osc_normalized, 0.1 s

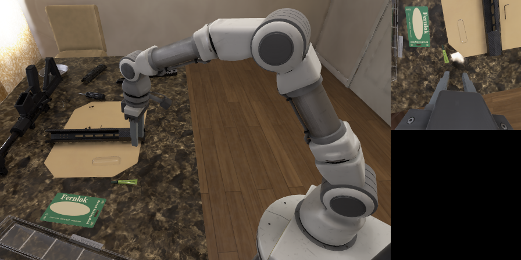R 564 154 1077, 11 8 -99, 45 -89 -2, 32. Camera 68 470 1594, 49 -58 -65, -77 -64 0

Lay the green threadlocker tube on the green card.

[0.027, 0.097, -0.107, 0.012, -0.030, 0.095, 0.19]
